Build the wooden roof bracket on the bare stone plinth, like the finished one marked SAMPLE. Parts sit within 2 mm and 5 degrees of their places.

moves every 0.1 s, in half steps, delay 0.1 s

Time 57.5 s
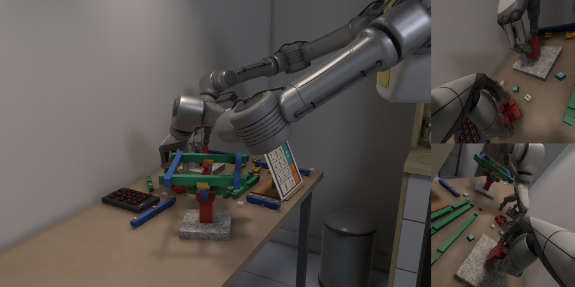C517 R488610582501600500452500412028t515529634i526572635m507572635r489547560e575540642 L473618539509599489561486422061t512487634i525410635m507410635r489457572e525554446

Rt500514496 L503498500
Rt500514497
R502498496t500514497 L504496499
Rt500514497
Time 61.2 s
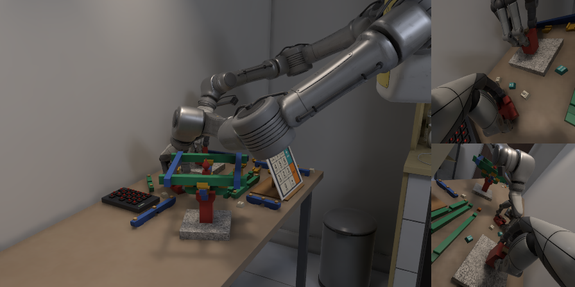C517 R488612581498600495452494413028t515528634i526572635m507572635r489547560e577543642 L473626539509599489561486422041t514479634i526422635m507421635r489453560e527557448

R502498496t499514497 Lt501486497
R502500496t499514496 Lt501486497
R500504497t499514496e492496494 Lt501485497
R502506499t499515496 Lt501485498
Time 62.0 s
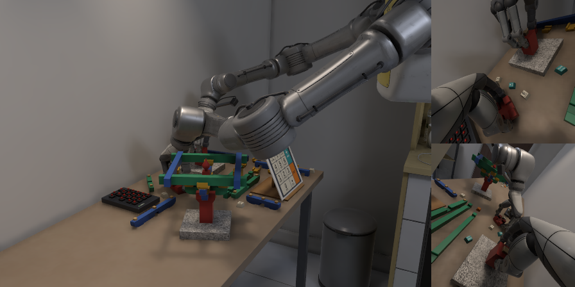C517 R487612580498600495451494413027t515529634i526572635m507572635r489547560e576543641 L473626539509599489561486422041t514479634i526422635m507421635r489453560e527557448

Rt499514497 Lt501485497
R504510502t499514497 Lt501486497
Rt499514497 Lt501485497
Rt499514497 Lt501485497
R504504502t499514497 Lt501485498
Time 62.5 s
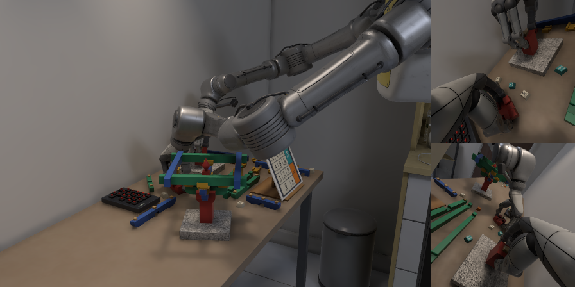C517 R487613580498600495451494413027t515529634i526572635m507572635r489547560e576543641 L473626539509599489561486422041t514479634i526422635m507421635r489453560e527557449

R504498502t499514497 Lt501485498
R503492500t499514496 Lt501485498
R503488500t499514496 Lt501485497
R503486497t499514496 Lt501485497m499506499
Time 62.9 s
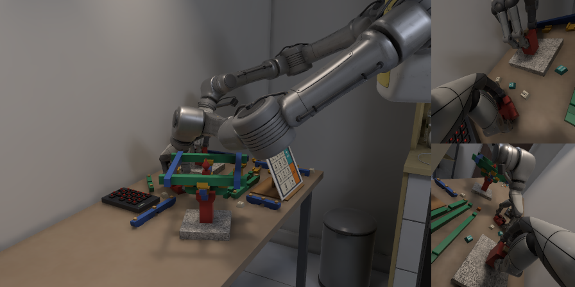C517 R487613581498600495451494413028t515528634i526572635m507572635r489547560e576543642 L473626539509599489561486422041t514479634i526422635m507421635r489453560e527557448

Rt499514496 Lt501485497
R502496499t499514497 Lt501485497
Rt499514497 Lt501485497
Rt499514497 Lt501485497m500507498
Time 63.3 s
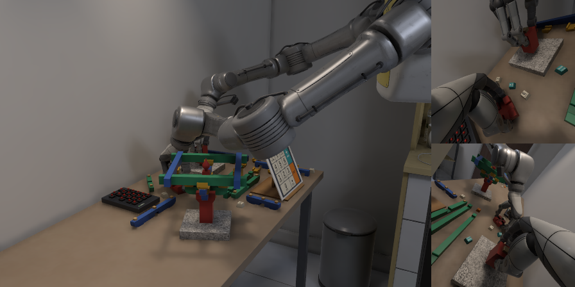C517 R488611581498600495451494413028t515528634i526572635m507572635r489547560e576542642 L473626539509599489561486422041t514479634i526422635m506421635r489453560e527557448

R503500500498500501500t499515496 Lt501486497
R504506502495500504500t499515496i499494499 Lt501485497
R503510503495500504500t499515496 Lt501485497
R503508500497500503500t499514496 Lt501485497
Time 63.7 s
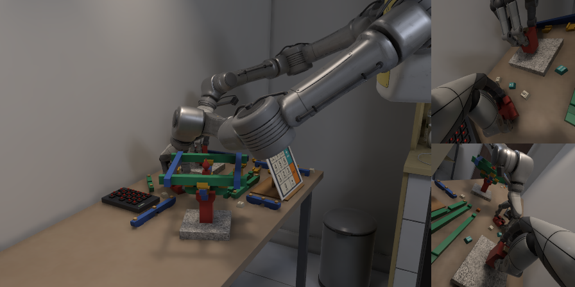C517 R488612581497600493451492413028t515528634i526572635m507572635r489547560e577543642 L473626539509599489561486422041t514479634i526422635m507421635r489453560e527557448

R502506499t499514496 Lt501485497
R503506497t498514496 Lt501485497
R503508497t498514497 Lt501486497
R503510497t498514497 Lt501486497
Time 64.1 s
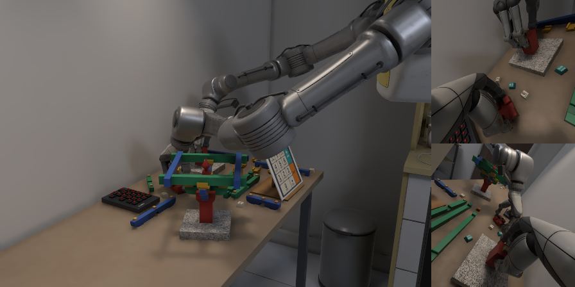C517 R488613581496600492451491413028t515529634i526572636m507572635r489547560e578544642 L473626539509599489561486422041t514479634i526422635m507421635r489453560e527557448

R502510499t498514497 Lt501486497
R500504497t499515496 Lt501485498
Rt499515496 Lt501485498
Rt499515496 Lt501485498
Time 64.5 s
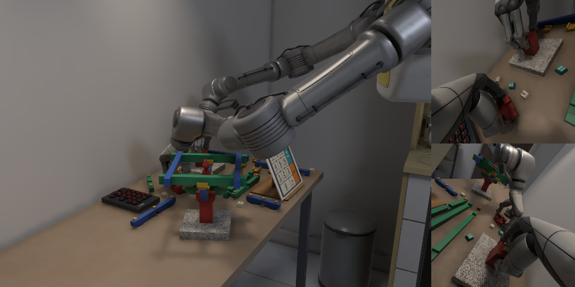C517 R488615581496600492451491413028t515528634i526571636m507572635r489547560e578545642 L473626539509599489561486422041t514479634i526422635m507421635r489453560e527557448

Rt499515496 Lt501485497
R502498499t499515497m499494498 Lt501485497
Rt499515497 Lt501485497
Rt498515496 Lt500485497
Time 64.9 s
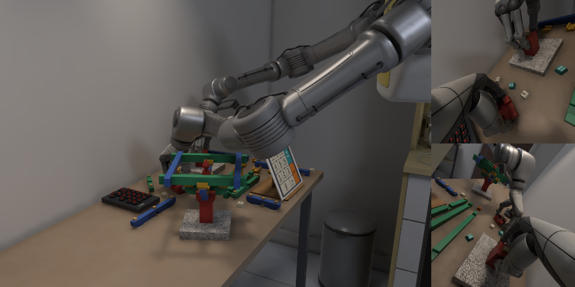C517 R488615581496600492451491413028t515528634i526571636m507572635r489547560e578545642 L473626539509599489561486422041t514479634i526422635m507421635r489453560e527557448

Rt498515496 Lt500485497
Rt499509498i500496499m500496499 Lt500485497
Rt500501500i500499500m500499500 Lt500485497
Rt500499500i500501500m500501500 Lt500486497
Lt500486497
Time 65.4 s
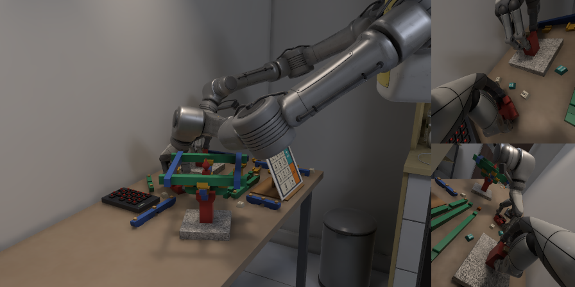C517 R488615581496600492451491413029t515527634i526572636m507572635r489547560e578545642 L473626539509599489561486422041t514479634i526422635m507421635r489453560e527557448

Rt500500499i500502500m500501500 Lt500485497
Rt500499500m500502500 Lt500485497
Rt499496500i500504500m500504500 Lt500485497
Rt499493500i500507500m500507500r500498504 Lt500485497
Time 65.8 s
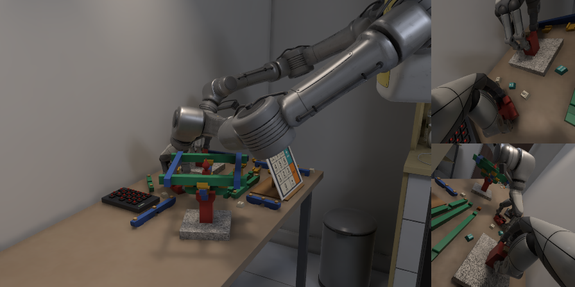C517 R488615581496600492451491413032t514525634i526573636m507574635r489547560e578545642 L473626539509599489561486422041t514479634i526422635m507421635r489453560e527557448

Rt499495500r500499505 Lt500486498
Rt500499500r500499506 Lt500486498
Rr500499506 Lt500486497
Lt500485497
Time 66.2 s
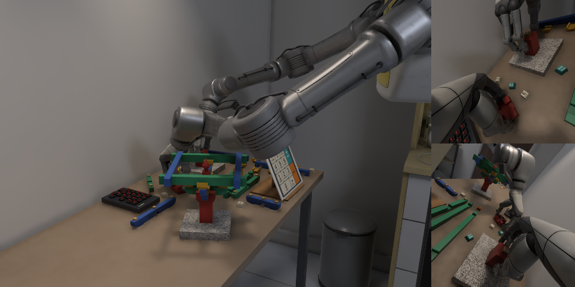C517 R488615581496600492451491413045t513520634i526580636m507580635r489546565e578545642 L473626539509599489561486422041t514479634i526422635m507421635r489453560e527557448

R502488499r500498504 L503488500500504500500t500485497
R502462499 L505462506500510500500t500486497
R507436502500502500500 L508444516500520500500t501487498i499507499m500507498
R526424515502506499500 L514442533500530500500t501488498i500506499m500507499
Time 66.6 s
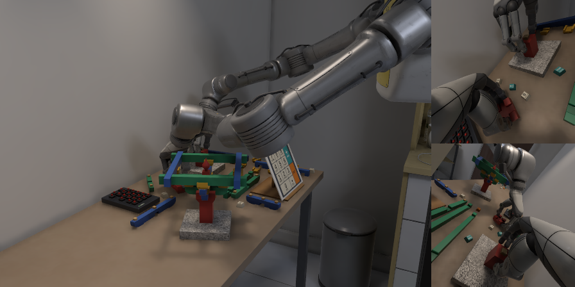C517 R488611581496600492451491413043t514521634i526580636m507580635r489543571e578543643 L473623540508599489559486420034t515474633i525424635m507424635r489453560e525555448

R548430533502510499500 L519448544500536500500t501488498
R568450548503516497500 L520458549500538500500t501487498i500506499
R578470557503518497500 L520466549500538500500t501486497i499507499m500507498
R582480559503518497500 L520470549499538498500t501486497
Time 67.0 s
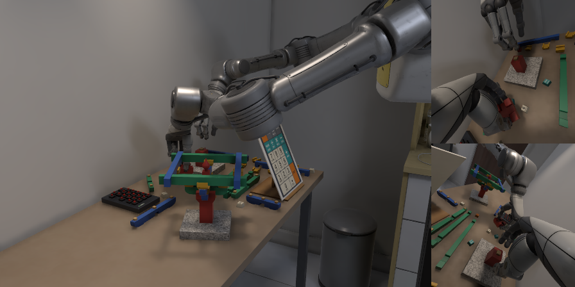C517 R496598588496600494445493417043t514521634i526580636m507581635r489543571e587535654 L476612548505599487537486408033t514475634i526426635m507425635r489453560e520548452

R584486560503520497500 L521472547499538498500t501486497
R584488560503520495500 L520472546500538500500t501486497
R584488558503520495500 L520472546502538499500t501486497
R584490558502520496500 L518472547502538499500t501485497m499507498
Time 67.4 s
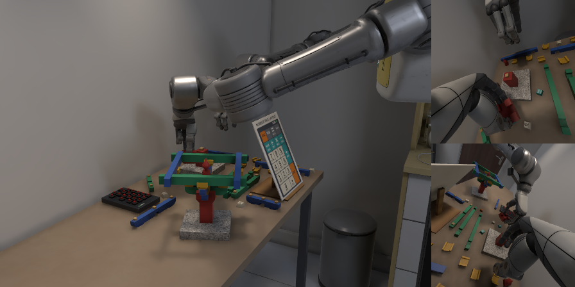C517 R514594602497600497433496426043t514521634i526580636m507581635r489543571e607530665 L480606559501599485509485402033t514475634i526426635m507425635r489453560e517542462

R582496559502520496500e584456526 L520474546500538500500t501485497
R578502557503518497500 L522476549500538500500
R569514546503514497500 L522478552500538500500
R548526530502508496500 L523482556500538500500
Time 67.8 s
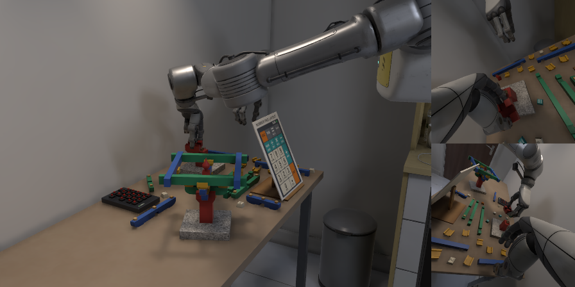C517 R532593615498600499422498437043t514521634i526580636m507581635r489543571e627520671 L484601570497599485480485403033t514475634i526426635m507425635r489453560e516537475

R526530515500504497500 L522494555500534500500
R508518504 L516514541500524500500
R502504499 L511524522500514500500
L507516505
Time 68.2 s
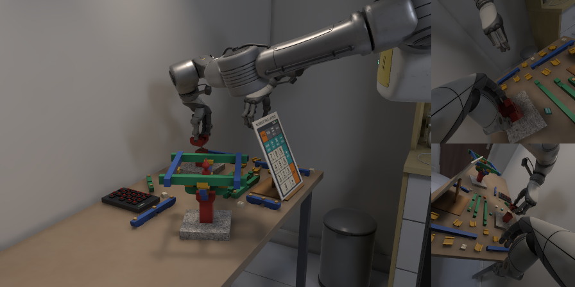C517 R538599620500600499420500440043t514521634i526580636m507581635r489543571e633520671 L488601581494599486457485411033t514475634i526426635m507425635r489453560e519534491

hold
hold
R503498497
L502498499
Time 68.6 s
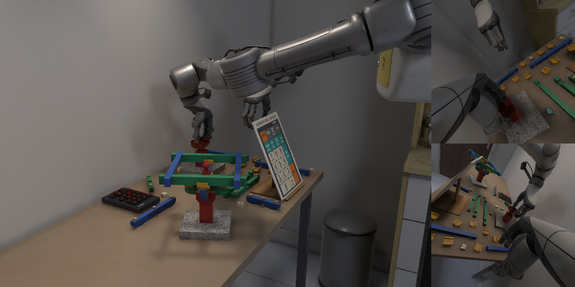C517 R538598620500600500420500440043t514521634i526580636m507581635r489543571e633519671 L488603582494599486455485412033t514475634i526426635m507425635r489453560e520535493

hold
L503496500497498503500
L504494502491496505500
L505496503487496506500
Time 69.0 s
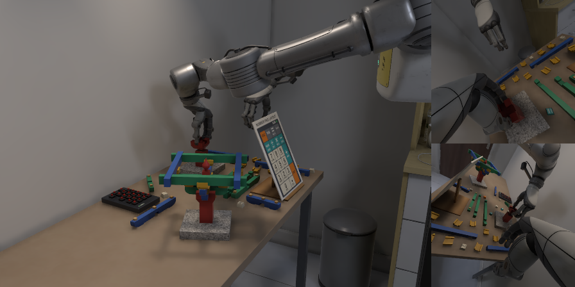C517 R538598620500600500420500440043t514521634i526580636m507581635r489543571e633519671 L488603583493599485456484412033t514475634i526426635m507425635r489453560e520535494

L505498503487496506500
L505498503488496505500
L506498501488496505500
L504498499491498502500
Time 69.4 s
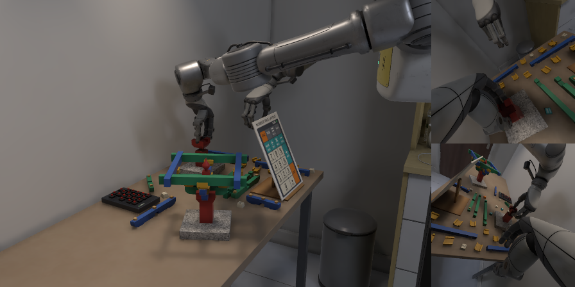C517 R539598620500600500420500440043t514521634i526580636m507581635r489543571e633519671 L489603584490596475460473413033t514475634i526426635m507425635r489453560e521532500

hold
hold
hold
hold
hold
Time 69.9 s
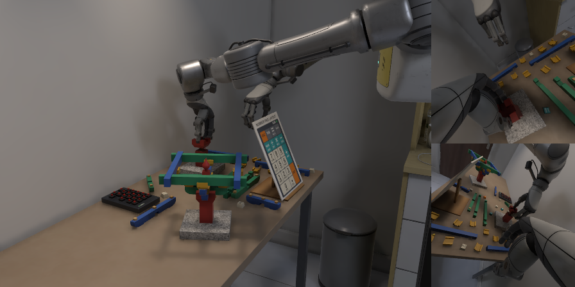C517 R538598620500600500420500440043t514521634i526580636m507581635r489543571e633519671 L489603584490595472460470413033t514475634i526426635m507425635r489453560e522532501

L503498495
hold
hold
hold
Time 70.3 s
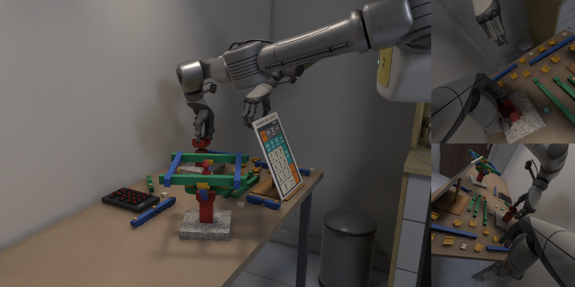C517 R538598620500600500420500440043t514521634i526580636m507581635r489543571e633519671 L489603584490595472460470413033t514475634i526426635m507425635r489453560e521532501

L503500497
hold
L503502497
L503504497
L502506496
